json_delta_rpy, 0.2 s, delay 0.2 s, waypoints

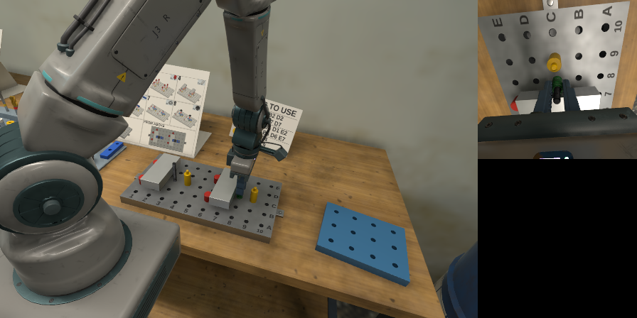R 411 -194 63, 1 0 -100, -100 1 -1, 16. Base. Camera -131 -283 552, 80 15 -58, 25 -96 9

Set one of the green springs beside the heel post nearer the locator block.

{"arm": {"grip": 0.29}, "base": {"forward": 0.3, "left": 0.0, "turn_left": 0.1}}
